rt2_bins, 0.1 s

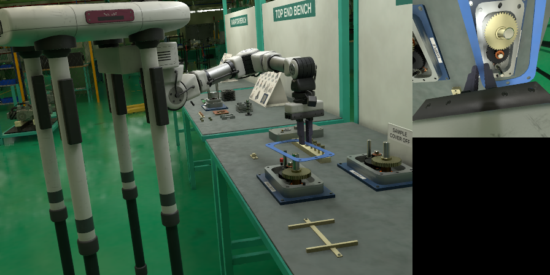R 503 -378 958, -2 -3 -100, -96 29 1, 14. Base. Camera -461 -1304 1309, 53 82 -23, 83 -56 -9

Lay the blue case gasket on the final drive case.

0 130 134 117 128 128 120 255 128 128 128
